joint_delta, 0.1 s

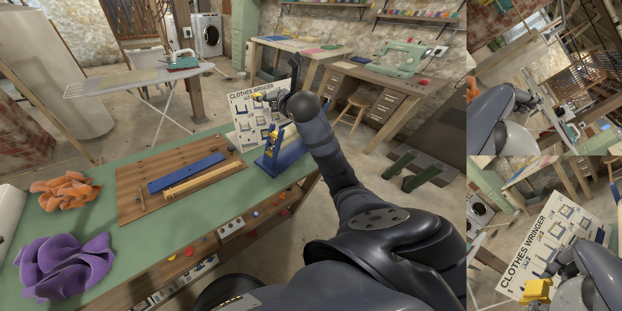R joints 26 44 1 130 19 -89 118, 565 -358 329, 86 36 -35, 33 -93 -15, 15, tips 15 26 124, 15 67 125, 7 45 62, -11 43 56, -22 42 51. L joints -22 14 42 138 81 -37 56, 414 340 291, 67 -72 17, -73 -68 -3, 96, tips 15 12 123, 21 -106 124, 4 -106 125, -13 -107 122, -28 -104 102. Torso joints 650. Base. Head -26 46. Camera 123 -35 583, 63 -30 -72, -43 -90 0

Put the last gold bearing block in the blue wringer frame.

R505535549464528471489485t502519495i503482495m500500500r500500500l501499501 L500501501501498499503500 T499 B500500500
